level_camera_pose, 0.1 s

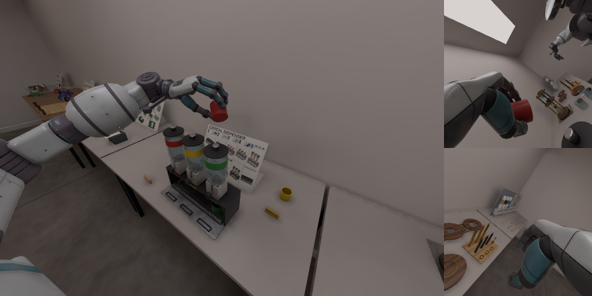R 728 201 -409, 23 97 -10, 89 -26 -38, 67, tips 21 14 153, 30 102 155, 5 102 155. L -19 170 492, 80 59 -4, -53 74 41, 49, tips 22 -21 153, 30 -91 155, 5 -91 155. Base. Camera 689, 0 56 83, 100 0 0
R682550148523597490589474462067t500500500i500500500m500500500 L495543373580559496447574541049t500500500i500500500m500500500 B500500500

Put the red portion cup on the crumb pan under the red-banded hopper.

R682550148523597490589474462068t500499500 L488545371581558495449575543035t501485498i500510498m500506498
